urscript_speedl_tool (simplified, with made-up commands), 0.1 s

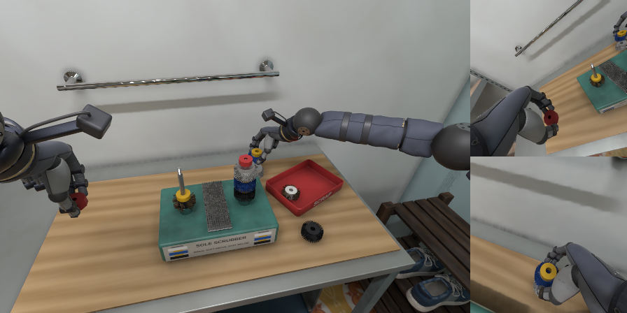R 73 484 658, -42 90 -9, -20 0 98, 48, tips 15 16 124, 24 78 125, 7 79 125, -10 43 56, -22 42 51. L -252 292 275, 0 100 0, 35 0 -94, 25, tips 16 -26 124, 24 -66 125, 6 -66 125, -10 -43 56, -22 -42 51. Base. Camera 576, 0 60 80, 100 0 0

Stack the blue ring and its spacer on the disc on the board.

right: speedl(in_tool([-0.035, -0.003, 0.069, 0.00, 0.00, 0.00]), a=5)
right: rq_move(167)
right: set_thumb([0.000, 0.000, 0.000])
right: set_index([0.000, 0.000, 0.000])
right: set_middle([0.000, 0.000, 0.000])
right: set_ring([0.000, 0.000, 0.000])
right: set_little([0.000, 0.000, 0.000])
left: speedl(in_tool([0.000, 0.000, 0.000, 0.00, 0.00, 0.00]), a=5)
left: rq_move(228)
left: set_thumb([0.000, 0.000, 0.000])
left: set_index([0.000, 0.000, 0.000])
left: set_middle([0.000, 0.000, 0.000])
left: set_ring([0.000, 0.000, 0.000])
left: set_little([0.000, 0.000, 0.000])
set_base([0.000, 0.000, 0.00])
